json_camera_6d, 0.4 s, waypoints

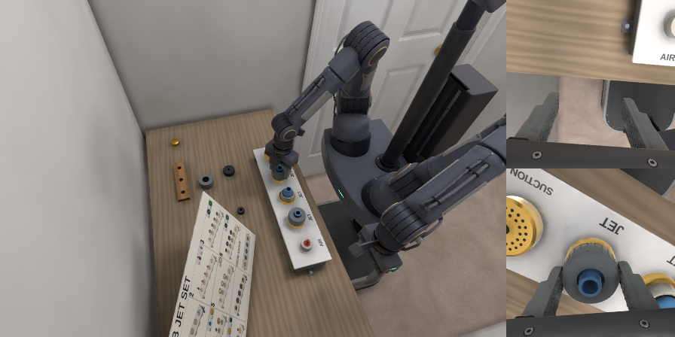R 96 8 1121, -1 61 79, 75 53 -40, 56. L 298 253 821, -8 62 78, -25 -77 59, 66. Base. Camera 1812, 0 -61 -79
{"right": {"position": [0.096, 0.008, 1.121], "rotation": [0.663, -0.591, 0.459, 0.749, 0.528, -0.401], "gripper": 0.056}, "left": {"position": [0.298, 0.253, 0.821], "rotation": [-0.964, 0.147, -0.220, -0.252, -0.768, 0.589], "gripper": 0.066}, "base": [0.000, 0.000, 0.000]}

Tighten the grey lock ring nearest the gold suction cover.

{"right": {"position": [0.098, 0.008, 1.121], "rotation": [0.728, -0.541, 0.421, 0.685, 0.581, -0.439], "gripper": 0.071}, "left": {"position": [0.299, 0.253, 0.821], "rotation": [-0.964, 0.147, -0.221, -0.252, -0.768, 0.589], "gripper": 0.066}, "base": [0.000, 0.000, 0.000]}
